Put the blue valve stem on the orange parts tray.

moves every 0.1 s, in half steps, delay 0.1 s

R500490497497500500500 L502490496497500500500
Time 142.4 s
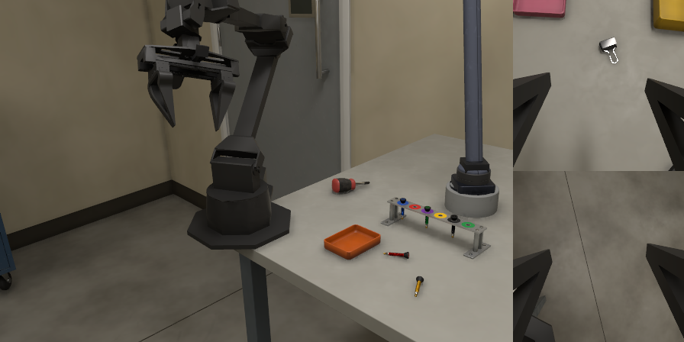C522 R471553429504580440418469453066 L721576396450575456433499574066

R511492501497494500500
R532496506500484497495
R556500511502472496500
R580506519503460492497
R594512526505454490500
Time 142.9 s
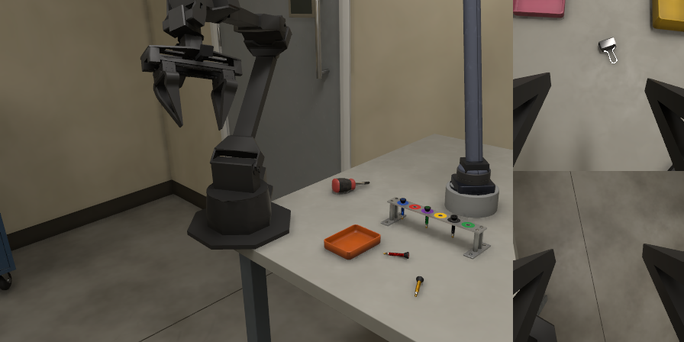C522 R476553430510580441421470446058 L721576396450574456433498574066

R599518531506452489497
R600522536506450489500
R601526540506450489497
R600530541506452486500
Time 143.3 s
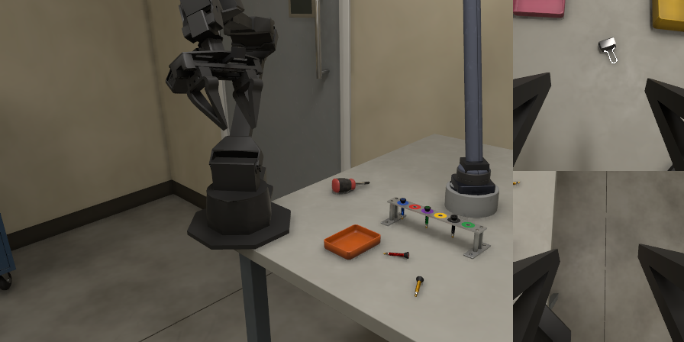C522 R489556434526581448434476429055 L721576396450574456433498574066

R603534544506452486496
R603540547508452488500
R602546550510452488497
R602550553510452488500
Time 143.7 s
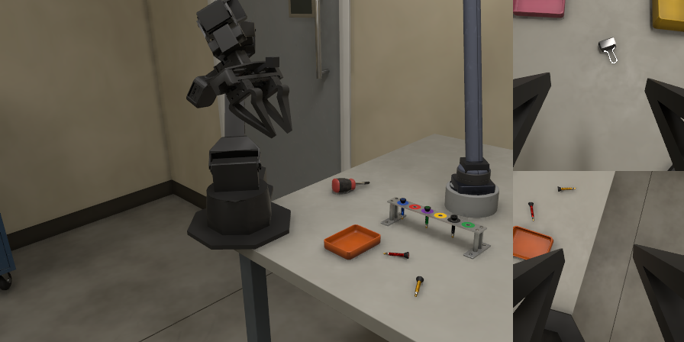C522 R505562440543581461454483413048 L721576396450574456433498574066

R599554556510452488497
R599556558508452488500
R599558561508450488497
R598560563508450488500
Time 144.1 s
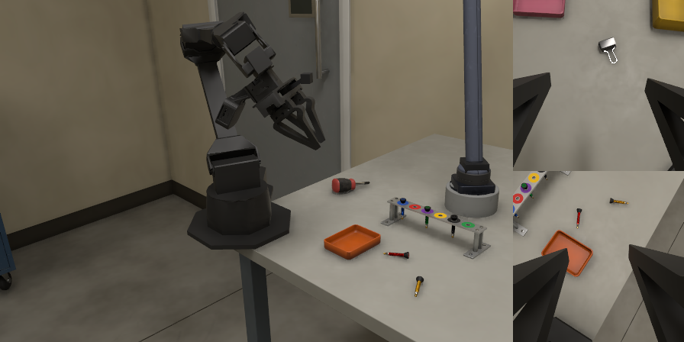C522 R520571449556580479477491403042 L721576396450574456433498574066

R596562564508452488497
R593564567508454488500
R592568568509454486500
R590570569509454486500
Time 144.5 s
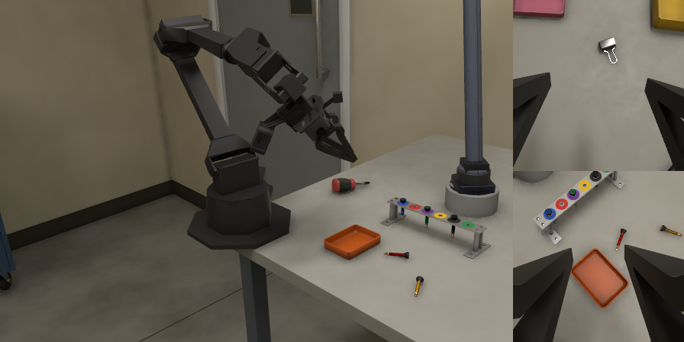C522 R537582460564577501507495400036 L721576396450574456433498574066

R588572566510454488500
R585566561509458489500
R580558552508462488500
R566544540506472489500
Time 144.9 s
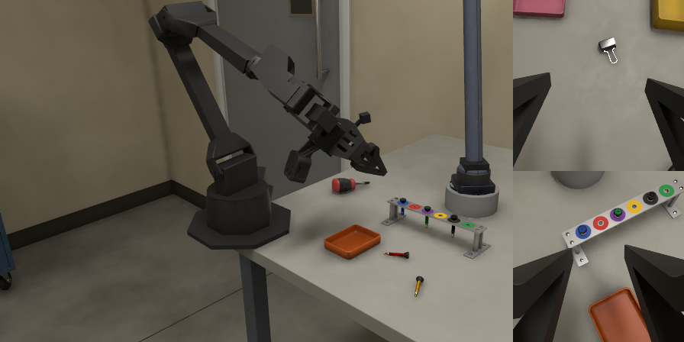C522 R549592469566573519530498405036 L721576396450574456433498574066

R550530528505482490500
R533514516503490494500
hold
hold
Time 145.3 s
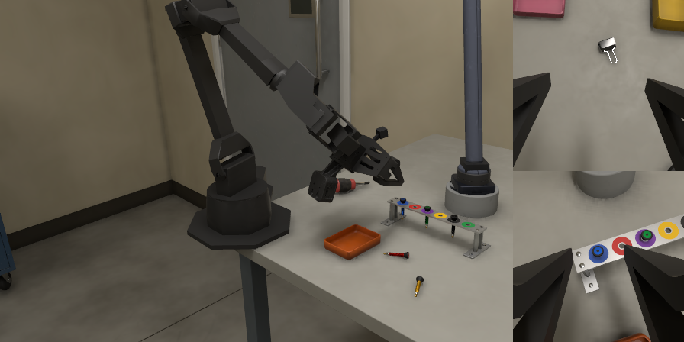C522 R556600475565570530543499410036 L721576396450574456433498574066

hold
R513490496499500496487
R513504502497498494500
R514520506
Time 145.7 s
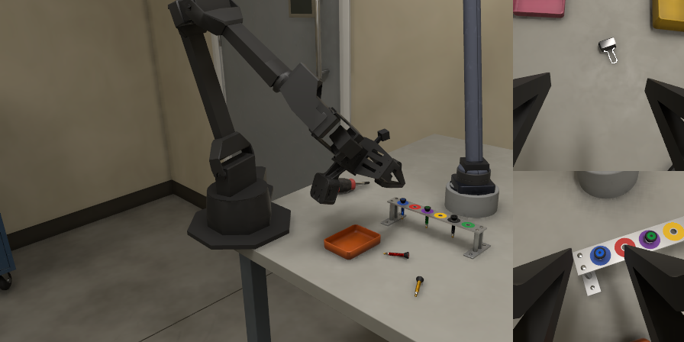C522 R557600475565570531543500410035 L721576396450574456433498574066

R516536512495496494500
R516544515496496496500
R518542514
R518536511
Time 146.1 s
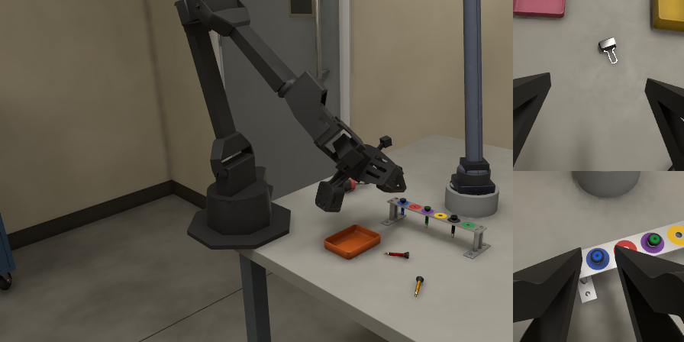C522 R559605476566569531546496411023 L721576396450574456433498574066

R514528506
R511518506 L502492496
R507510505
hold
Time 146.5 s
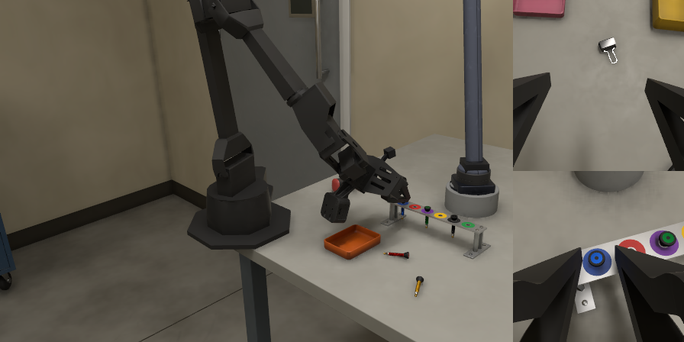C522 R561610477566569531546496411023 L721576396450574456433498574066

hold
hold
hold
R500498503
R500498503500500500477
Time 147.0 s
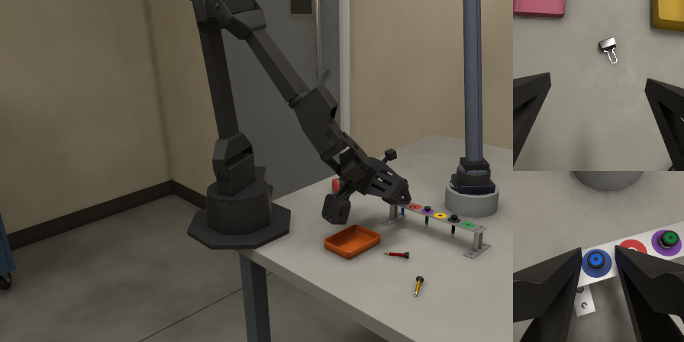C522 R561611477566569531545496411023 L721576396450574456433498574066

hold
hold
hold
R500496503
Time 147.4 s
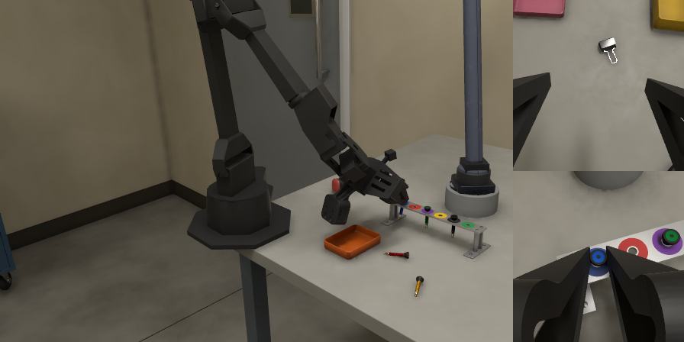C522 R561611477566569531545496411011 L721576396450574456433498574066

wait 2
R506480500499500496500
R511464498499500493500
R511446498498498491500
R514430498
R513420496496498493500
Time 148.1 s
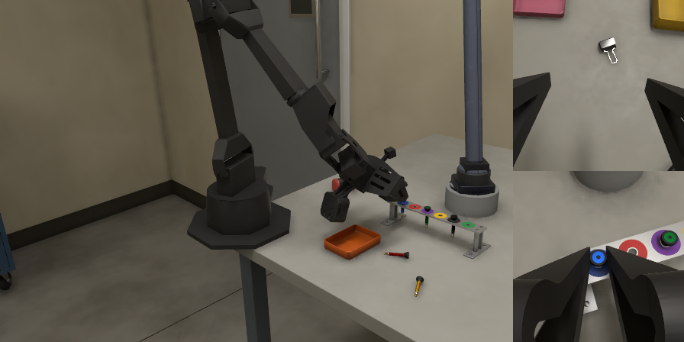C522 R561609478566569531545497411011 L721576396450574456433498574066

R509416495
R502412490494500497500
R488414481493504498500
R459426464491510508500
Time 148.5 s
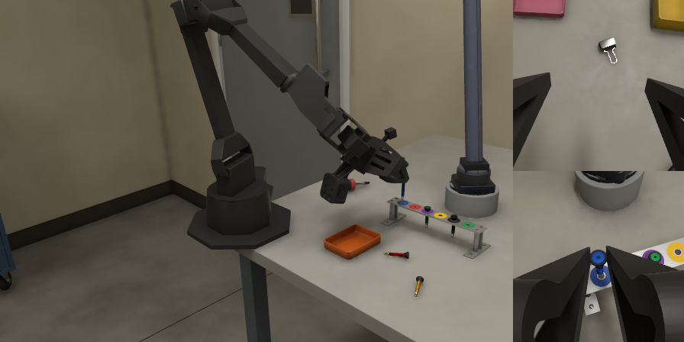C522 R561599478566569531545497411011 L721576396450574456433498574066

R429446449488518516500
R404470436486520521500
R394494431485520522500
R390520430488518522500
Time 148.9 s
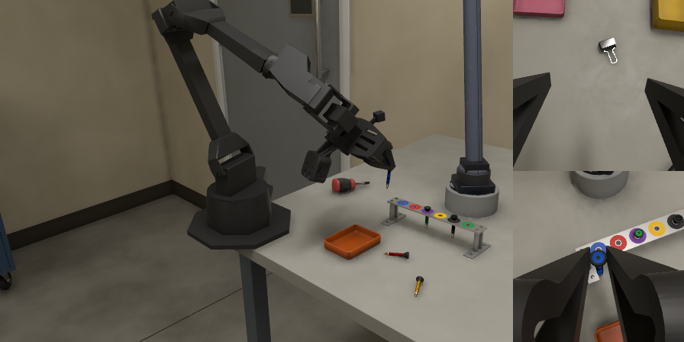C522 R552591472562575524538498408011 L721576396450574456433498574066

R393542436490518522500
R408556446493516520500
R426562457495514518500
R450556469497512514500
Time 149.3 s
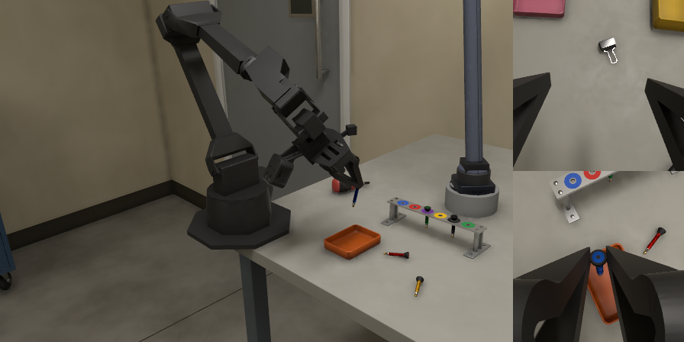C522 R535597462554583514529496404011 L721576396450574456433498574066

R471544480497508511500
R485526489
hold
hold
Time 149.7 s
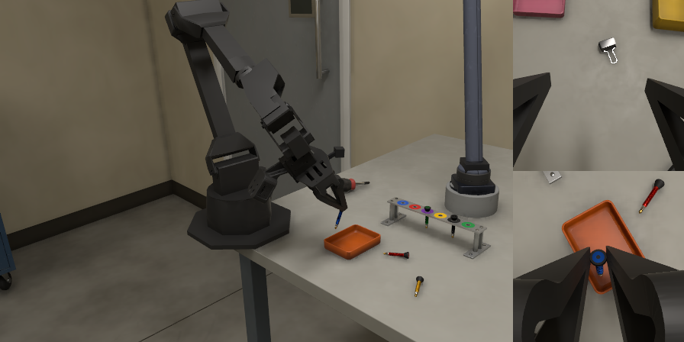C522 R529604458549587510525497403011 L721576396450574456433498574066

hold
R500516494500502500500
R500532492
R502540490
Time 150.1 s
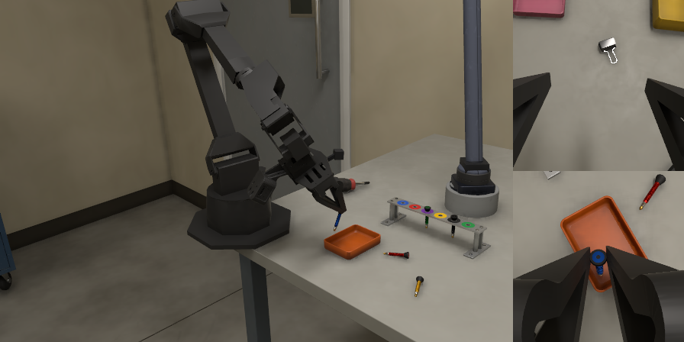C522 R528605458548587510525497403011 L721576396450574456433498574066

R505538493
R520528495499502496500
R537522499
R547522504497498497500
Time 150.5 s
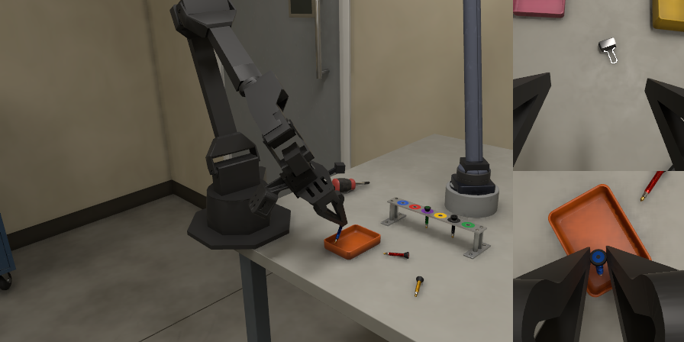C522 R529611457548587509524497403011 L721576396450574456433498574066

R545528508
R534536507
R525542507500500500500
R515534508
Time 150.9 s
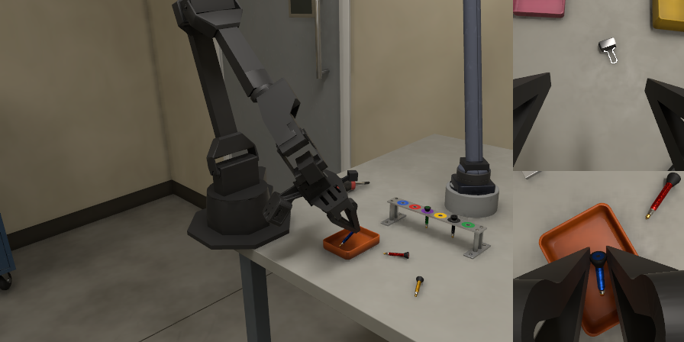C522 R535616458549587509525496403011 L721576396450574456433498574066

hold
hold
hold
R501500501500498500510
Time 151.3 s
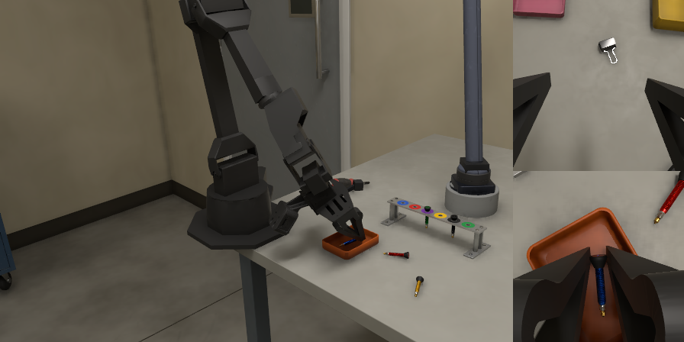C522 R537620459549587509524497403011 L721576396450574456433498574066

R501500501500498500509
hold
hold
R503496500
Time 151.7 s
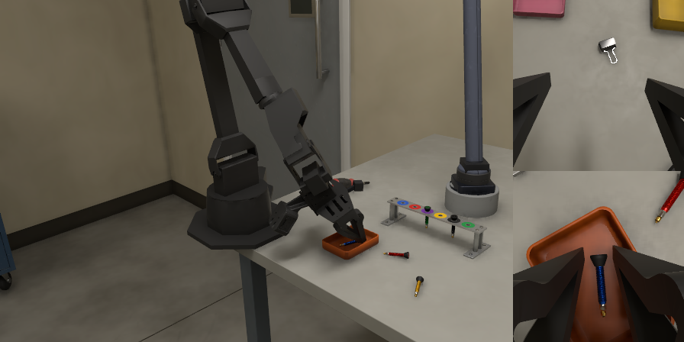C522 R537620459549587509524497403020 L721576396450574456433498574066

R507476496497498497500
R510450491496498496516
R508418485495500494500
R499396482493502493540
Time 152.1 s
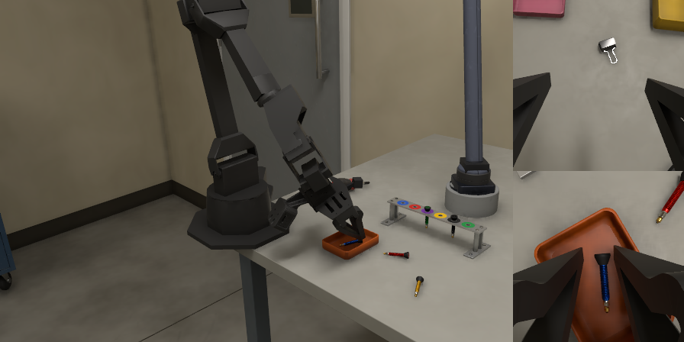C522 R536617459548587510524498403026 L721576396450574456433498574066

R482386481493502495536
R471390480
R474416483
R485446487
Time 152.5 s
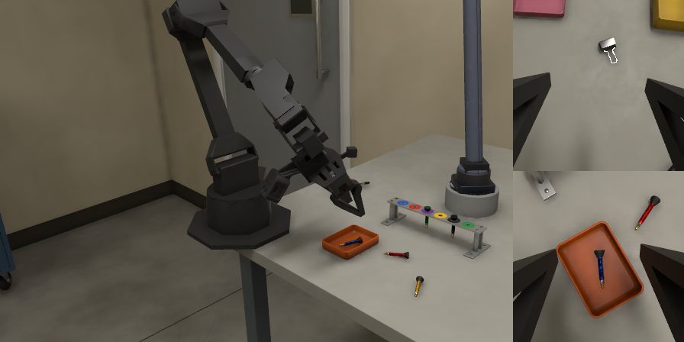C522 R533601458550586509524496403066 L721576396450574456433498574066

hold
hold
hold
hold
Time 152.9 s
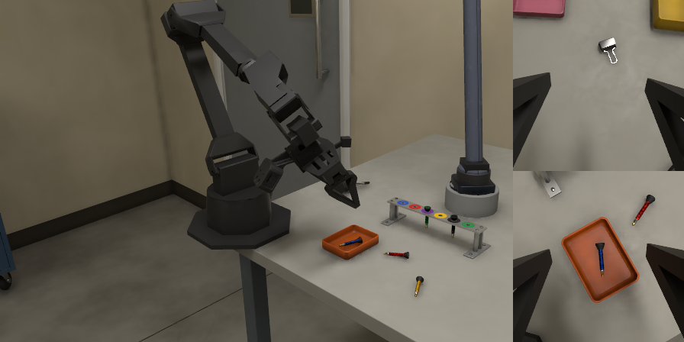C522 R532599458549587509524496403066 L721576396450574456433498574066

hold
hold
hold
hold
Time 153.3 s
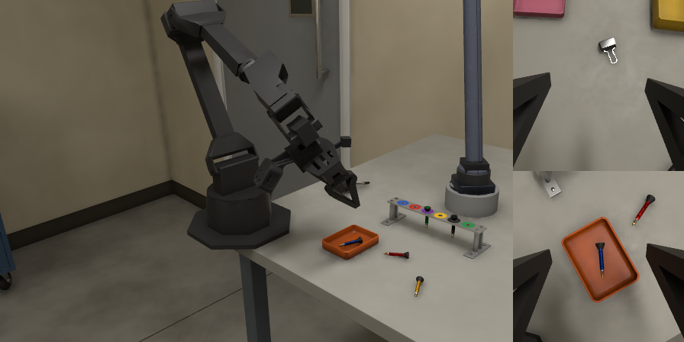C522 R532599458549587509524496403066 L721576396450574456433498574066

hold
hold
hold
hold
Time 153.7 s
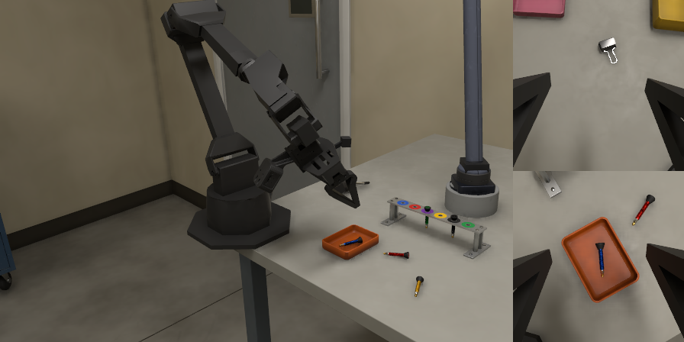C522 R532599458549587509524496403066 L721576396450574456433498574066

done
